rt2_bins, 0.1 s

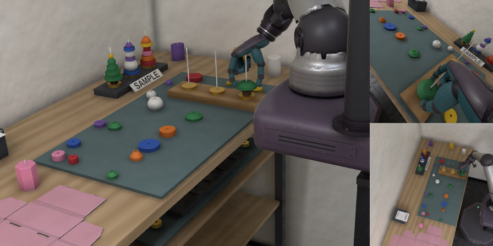R 393 -295 915, -11 25 -96, 91 42 0, 34, tips 15 12 124, 15 78 125, 6 44 66, -10 42 59, -22 41 54. Base. Camera -330 1080 1504, 51 -75 -41, -84 -54 -7

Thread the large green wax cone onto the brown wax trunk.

0 128 128 128 128 128 128 204 127 126 128 128 131 128 128 128 128 128 128 128 128 128 128 128 128 128
